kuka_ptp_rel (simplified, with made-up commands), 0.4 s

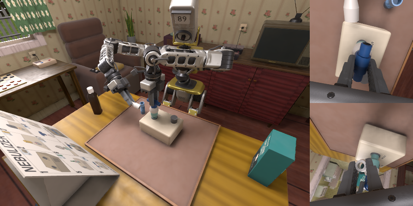R joints 113 42 -110 88 -39 50 -83, 530 -82 161, 17 72 -67, -89 -18 -42, 17. L joints 114 10 -98 64 113 -97 -42, 503 31 185, 0 0 -100, -99 11 0, 24. Torso joints 342. Base. Camera 951 299 584, -68 -40 -62, -49 87 -3

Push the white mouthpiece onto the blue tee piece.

R: PTP_REL {A1 0.04, A2 6.24, A3 0.52, A4 10.74, A5 4.05, A6 -10.67, A7 10.97}
R: GRIP(8.6)
L: GRIP(12.8)
